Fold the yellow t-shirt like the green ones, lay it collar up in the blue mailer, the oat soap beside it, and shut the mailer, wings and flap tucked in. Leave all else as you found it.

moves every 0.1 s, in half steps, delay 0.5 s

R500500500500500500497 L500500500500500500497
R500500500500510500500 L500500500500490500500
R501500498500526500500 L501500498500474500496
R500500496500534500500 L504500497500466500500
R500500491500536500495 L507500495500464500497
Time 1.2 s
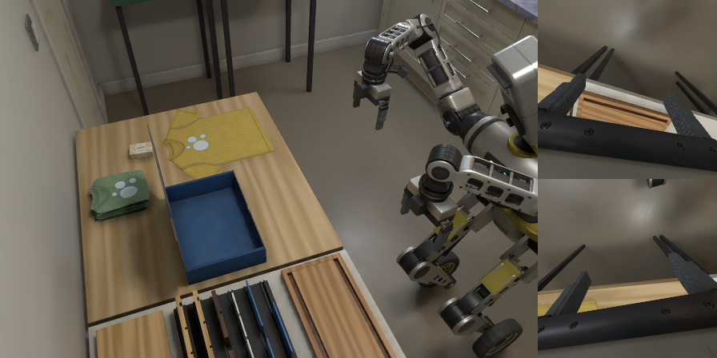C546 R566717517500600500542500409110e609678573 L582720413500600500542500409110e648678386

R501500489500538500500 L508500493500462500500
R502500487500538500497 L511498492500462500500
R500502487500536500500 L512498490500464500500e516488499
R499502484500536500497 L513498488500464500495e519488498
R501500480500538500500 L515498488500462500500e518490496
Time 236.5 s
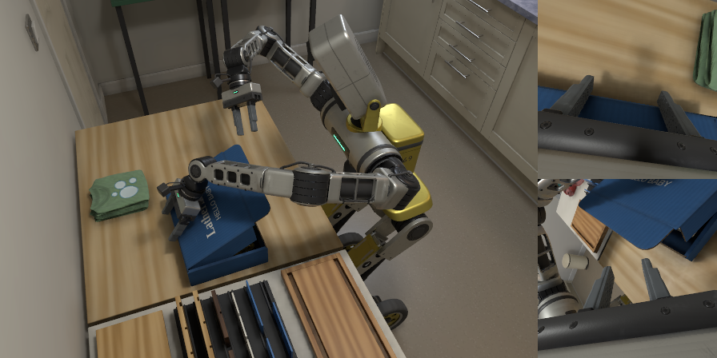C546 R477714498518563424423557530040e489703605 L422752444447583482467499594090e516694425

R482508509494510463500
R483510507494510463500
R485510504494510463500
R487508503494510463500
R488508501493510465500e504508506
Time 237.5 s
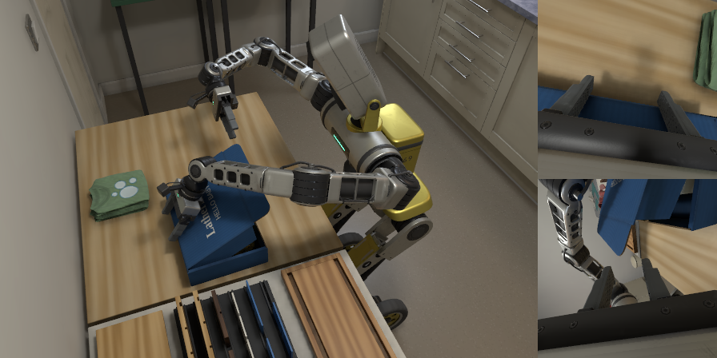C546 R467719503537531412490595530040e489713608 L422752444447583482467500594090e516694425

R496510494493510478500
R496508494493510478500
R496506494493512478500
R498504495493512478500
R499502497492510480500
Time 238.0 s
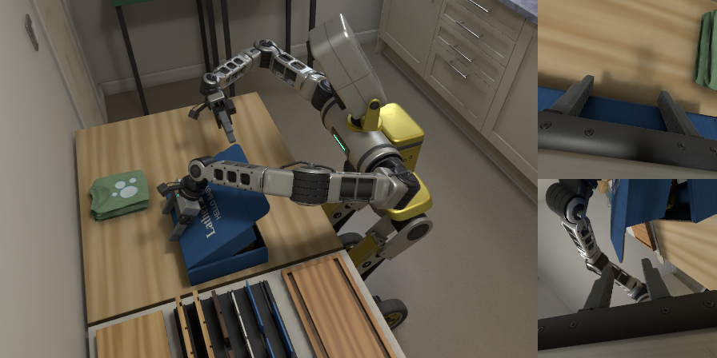C546 R465721501534519408512596524040e490717610 L422752444447583482467500594090e516694425

R501502498496506487500
hold
hold
R501498498499496497497
R503496495498494495495
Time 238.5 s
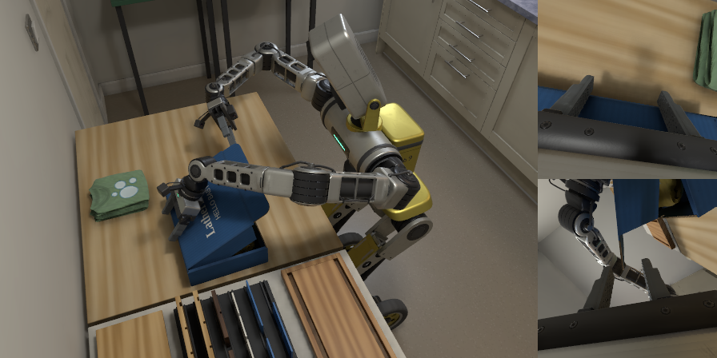C546 R465723499526505404536592514040e491721612 L422752444447583482467500594090e516694425

R503494490499492493500
R504492488499492493497
R506492488499494493500
R506494488498494495497
R505496487499496497500
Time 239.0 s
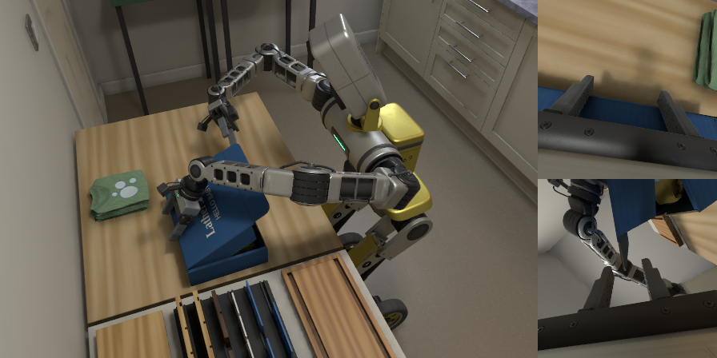C546 R465723499527502404540591514035e491721611 L422752444447583482467500594090e516694425

R505498487501498498497
R505500487500500500500
R505500485500500500497
R505500485
R505500485500500500496
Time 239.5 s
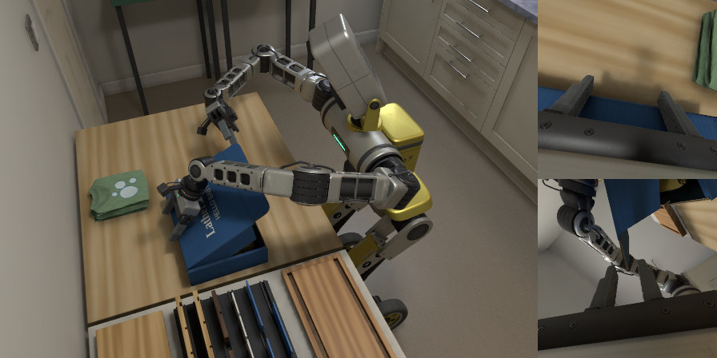C546 R466721496533500406544589515029e487720608 L422752444447583482467500594090e516694425

R505500485
R505500487500500500497
R504500488
R503500490500500500497
R502500492
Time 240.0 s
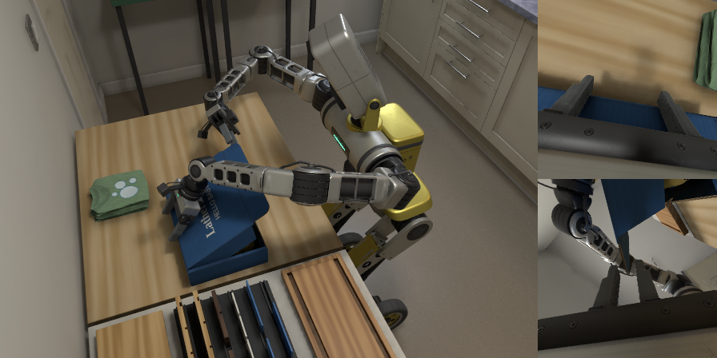C546 R468721492533500406544588516019e485720606 L422752444447583482467500594090e516694425

R501502494
hold
R500500500
R500498500500502500495
hold
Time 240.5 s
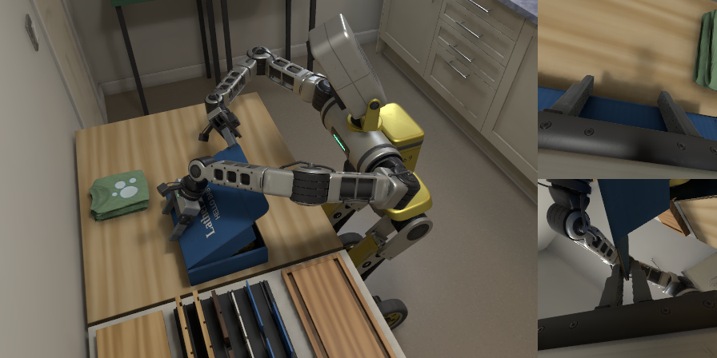C546 R469721488533500406544588516013e484720604 L422752444447583482467500594090e516694425

R500500500500500500497
hold
hold
hold
R502504501497500505497
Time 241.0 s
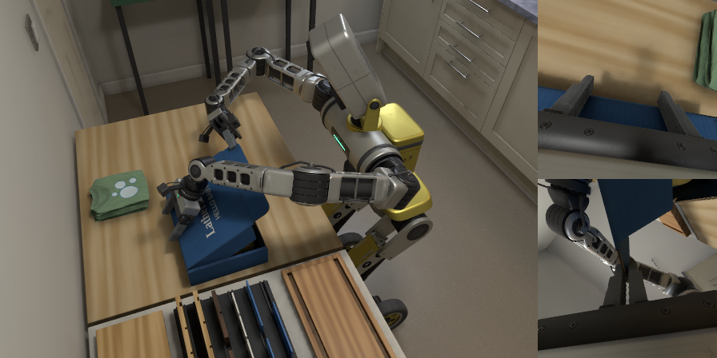C546 R469721488533500406544588515006e484720604 L422752444447583482467500594090e516694425

R502506501495500513500
R504508502494500517500
R502508501494500517500e503502504
R502508501493500519500e503500504
R502508501492500521500
R502510501491500522500
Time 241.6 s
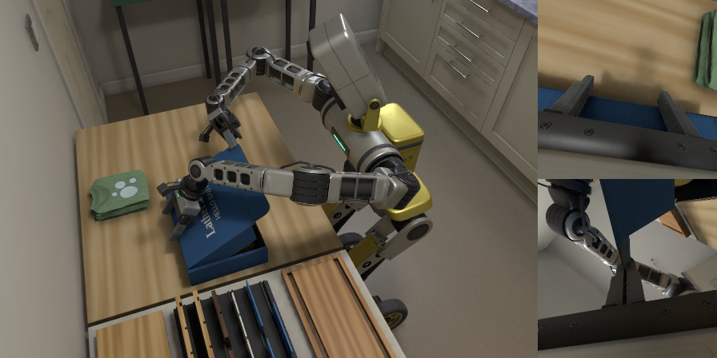C546 R469721488533500406541590515002e484721604 L422752444447583482467500594090e516694425

R502510501492500525500
R502510501492500525500
R502510501491500527500
R502512501491500527500
R500512500490500529500
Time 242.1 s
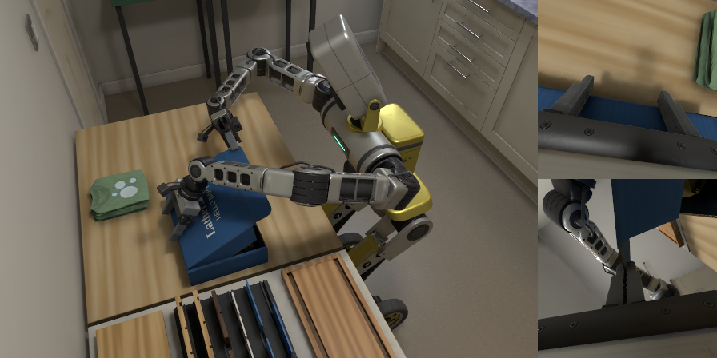C546 R470724488533500406525596509002e484722605 L422752444447583482467500594090e516694425

R500512500490500529500
R500512500490500529500
R500514500491500531500
R500514500491500531500
R498514499491500531500
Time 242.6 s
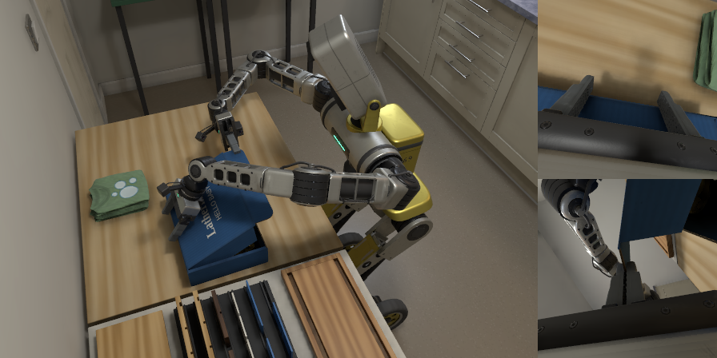C546 R471727489533500406503600501002e484725605 L422752444447583482467500594090e516694425

R498512499491500531500
R498512499492500529500
R498514499492500529500
R496514498491500531500
R496512500491500531500
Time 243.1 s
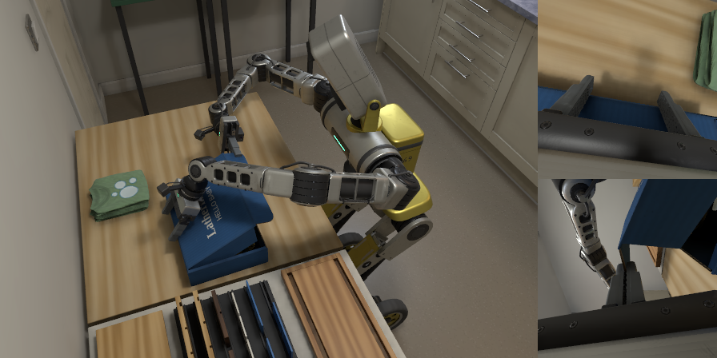C546 R471730489533500406476597491002e484729605 L422752444447583482467500594090e516694425

R494512499492500529500e497500496
R495512497492500529500e497502496
R495510497492502529500
R496512498493502528500
R495510497493500528500
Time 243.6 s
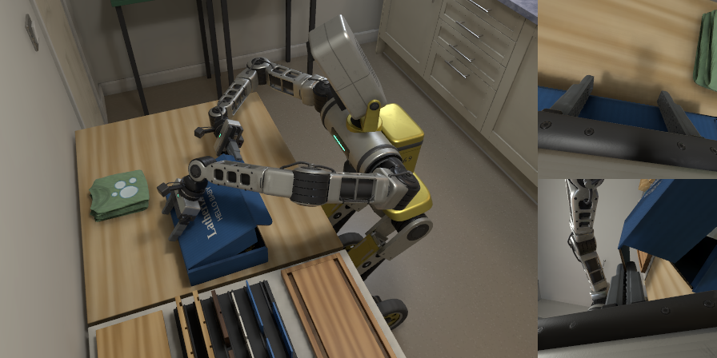C546 R470733488533499406451586482002e484732605 L422752444447583482467500594090e516694425

R495510497493500528500
R495508497494502526500
R496508498495502524500
R495508497495500524500
R494508499495500524500
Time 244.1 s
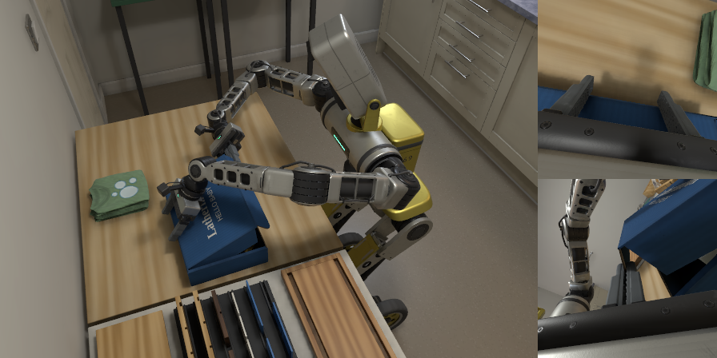C546 R469736488533499406430567475002e484734604 L422752444447583482467500594090e516694425

R494508499495502522500
R495506497496502521500
R496506498497500519500
R496504498497500514500
R498502499500502509500
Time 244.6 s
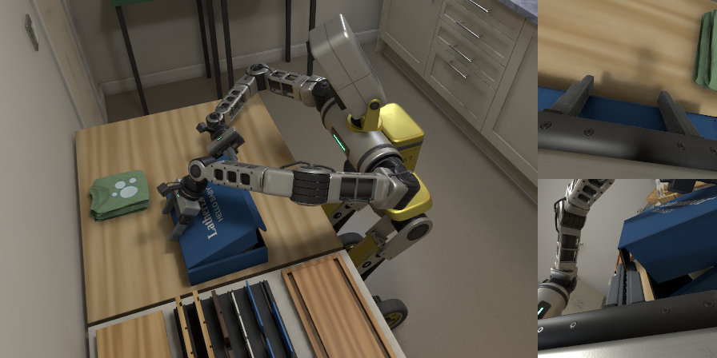C546 R467738487533499406418550470002e483737603 L422752444447583482467500594090e516694425

hold
hold
R498504499501500507500
R498506499500500509500
R498508499499500511500
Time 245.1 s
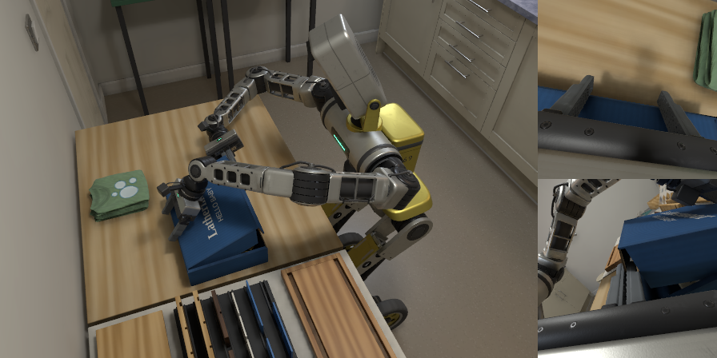C546 R466739487533499406412536468002e483739602 L422752444447583482467500594090e516694425

R498508499498502513500
R498508499498502513500
R498508499498502513500
R498508499497502514500
R498508499499502515500
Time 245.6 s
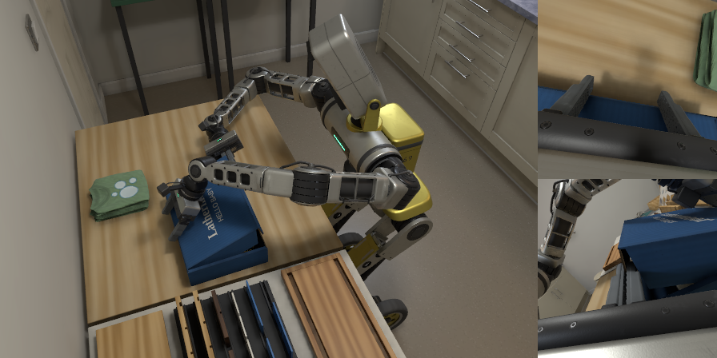C546 R466740487534499406411532468002e483739602 L422752444447583482467500594090e516694425

R498508499499502515500
R498510499497500514500
R498510499498500513500
R498506499500502509500e499492502
R500506500501502507500
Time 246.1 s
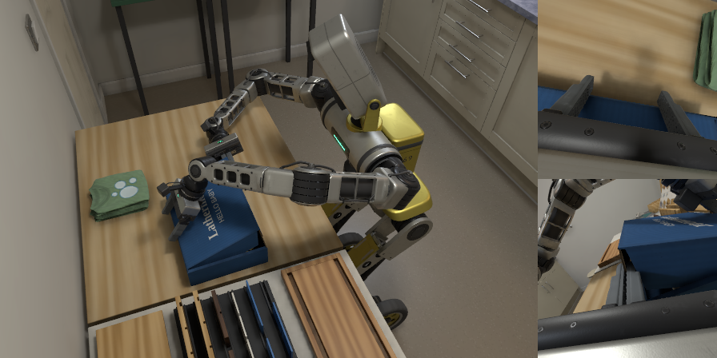C546 R466742487533499406408522467002e483741601 L422752444447583482467500594090e516694425

hold
R500504500
hold
hold
hold
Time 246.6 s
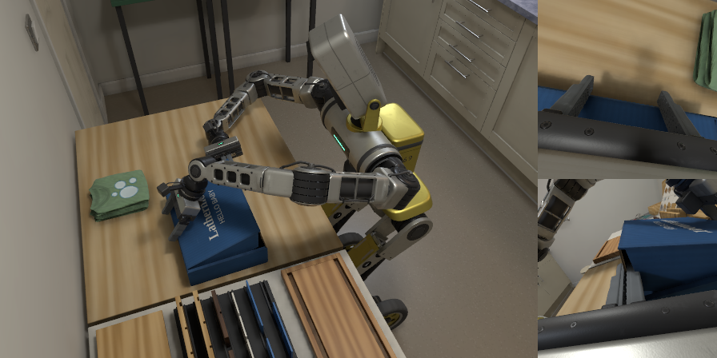C546 R466744487534499406407513467002e483742601 L422752444447583482467500594090e516694425

R500504500502502505500
hold
R500506500502500505500
R500506500501500507500
R500508500
R500508500502502505500
R500508500501502507500
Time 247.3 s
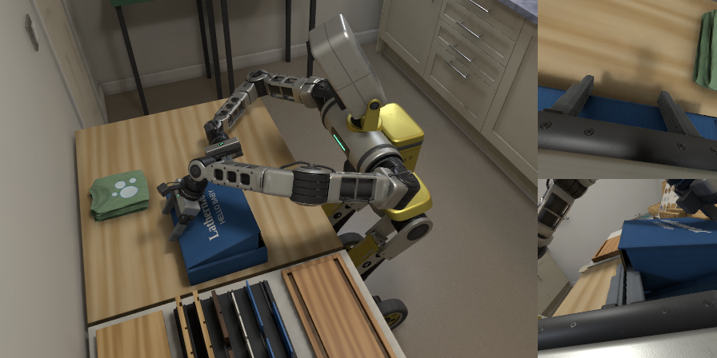C546 R466745487533499406406511467002e484742601 L422752444447583482467500594090e516694425

R500508500
R498506499502500505500
R498504499502500505500
hold
hold
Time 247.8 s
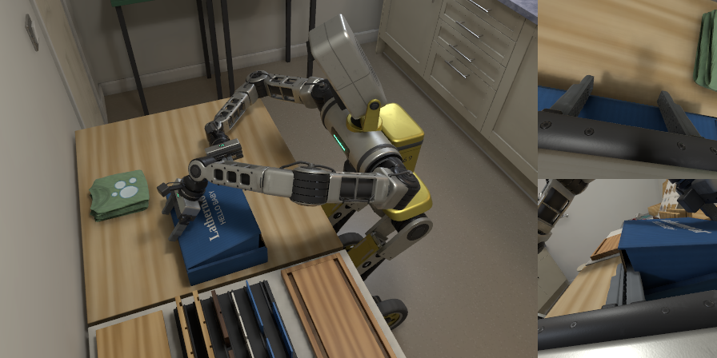C546 R466747487533499406406508467002e484743601 L422752444447583482467500594090e516694425

R500502500504502502500
R502502501
R502502501503502499500
R502502501504500497500
R502502501504500496500 L500496500
R502502501 L500492500
